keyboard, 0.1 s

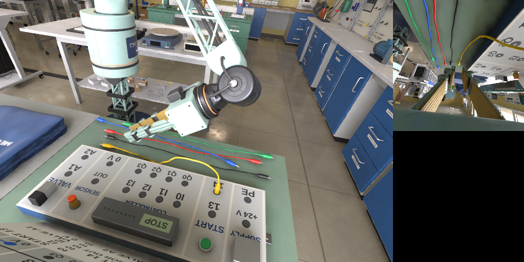R -156 391 487, -81 57 16, -19 0 -98, 24. Camera 1279, 5 61 79, 100 -8 0

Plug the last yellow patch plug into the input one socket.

> a11 f3 w2
